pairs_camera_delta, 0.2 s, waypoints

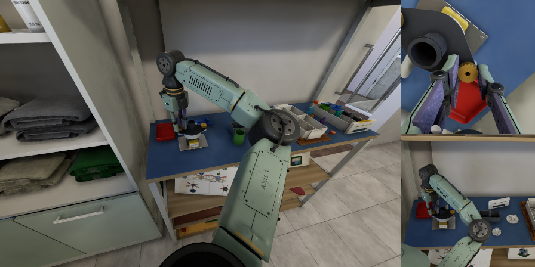R -91 -32 590, 0 78 63, -64 48 -60, 23. Camera 451, 0 -78 -63

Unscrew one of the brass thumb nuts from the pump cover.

grip=-5
